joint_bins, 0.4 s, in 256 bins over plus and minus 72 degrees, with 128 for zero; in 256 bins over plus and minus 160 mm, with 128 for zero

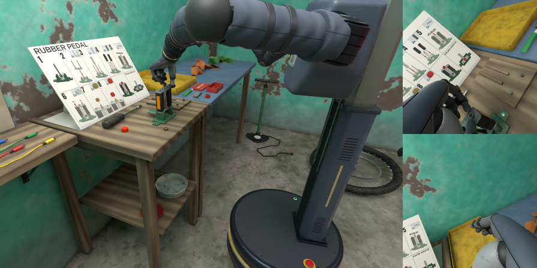R joints 27 53 0 139 35 -90 103, 511 -286 1090, 65 50 -57, 64 -76 7, 96, tips 15 -12 123, 21 106 124, 4 106 125, -13 107 122, -28 104 102. L joints 100 33 -106 102 71 -49 44, 566 46 917, -1 0 -100, -82 57 1, 7, tips 18 -31 107, 18 -60 108, 6 -45 64, -10 -43 56, -22 -41 52. Torso joints 632. Base. Camera 271 870 1190, 16 -86 -48, -98 -20 3

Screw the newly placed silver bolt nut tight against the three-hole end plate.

128 128 128 128 128 128 128 255 128 128 128 128 128 128 128 128 128 128 128 128 128 128 128 127 112 130 129 109 79 209 15 128 127 128 128 128 128 128 129 133 128 130 133 128 128 131 128 128 128 128
